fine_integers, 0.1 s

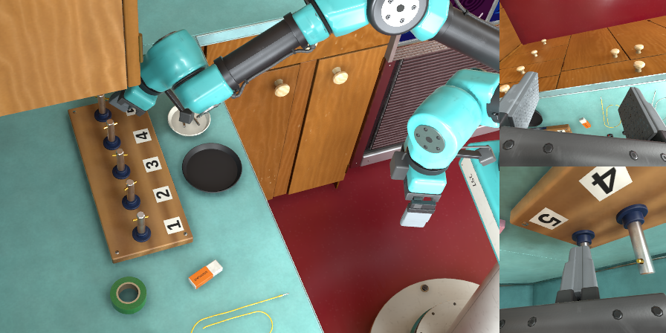R 890 -316 72, 53 -20 -82, 35 94 0, 0. L 447 39 206, 0 0 -100, 22 98 0, 94. Camera 934 669 1301, -18 -54 -82, -98 19 8
88986,-31622,7216,4588,25023,-1392,0,44707,3861,20631,3409,31230,2,9400

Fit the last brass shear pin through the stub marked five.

89121,-31661,7211,4579,25034,-1384,0,44710,3864,20629,3408,31232,-2,9400
